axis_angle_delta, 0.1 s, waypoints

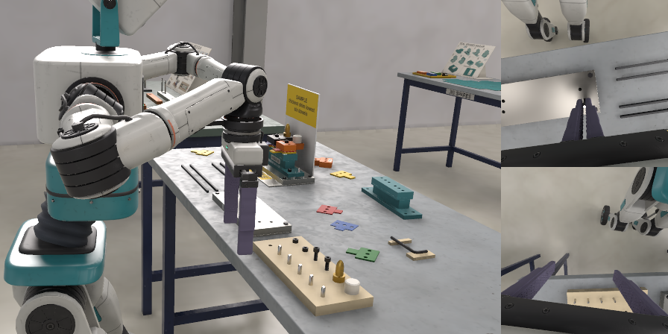R 300 -380 152, 0 0 -100, 0 100 0, 128. L 418 191 62, 0 0 -100, -17 98 0, 7. Base. Camera 110 -1315 546, 21 94 -28, 98 -20 5

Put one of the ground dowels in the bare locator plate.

right position: 0.1 0.0 0.0
left position: 0.0 0.0 -0.6; rotation: -0.03 -0.62 -0.78 0.3; gripper: 0.0
